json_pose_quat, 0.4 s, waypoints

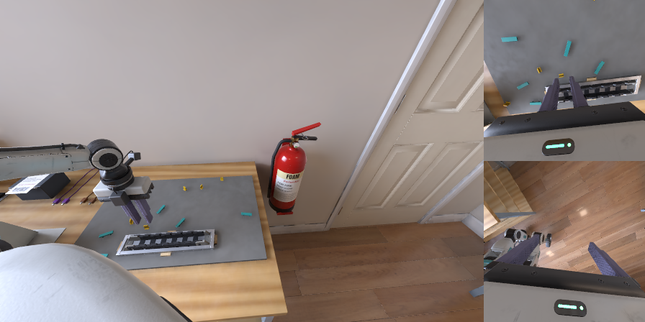R 341 -377 294, 0 0 -100, 0 -100 0, 128. L 260 496 69, 0 -1 -100, 60 -80 1, 26. Base. Head 31 37. Camera 144 45 561, 68 42 -60, 52 -85 0
{"right": {"position": [0.341, -0.377, 0.294], "rotation": [0.000, -1.000, 0.001, 0.000], "gripper": 0.128}, "left": {"position": [0.260, 0.496, 0.069], "rotation": [0.003, 0.949, 0.314, 0.000], "gripper": 0.026}, "base": [0.000, 0.000, 0.000], "head": [0.548, 0.648]}

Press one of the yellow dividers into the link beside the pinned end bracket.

{"left": {"position": [0.257, 0.505, 0.061], "rotation": [-0.001, 0.938, 0.346, -0.001]}}
